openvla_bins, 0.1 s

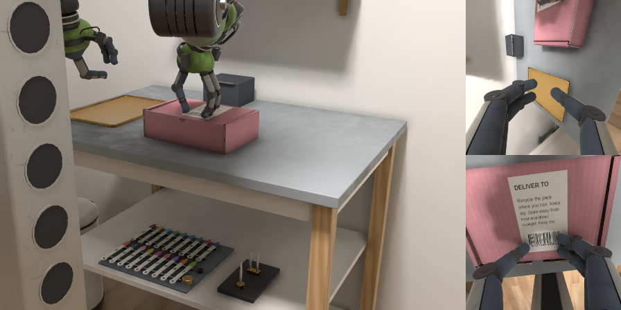R -84 -108 1264, 0 93 36, 86 18 -48, 42, tips 0 -30 146, 12 29 147, -12 29 147. L -298 -208 1274, 39 39 83, -35 90 -27, 21, tips 0 20 145, 12 -18 147, -12 -18 147. Base. Camera 1170, 2 -94 -34

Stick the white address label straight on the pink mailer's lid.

131 118 121 130 128 127 148 128 128 128 128 128 128 128 129 128 128 128 128 128 128 128 118 128 131 128 128 126 128 128 125 128 128 128 128
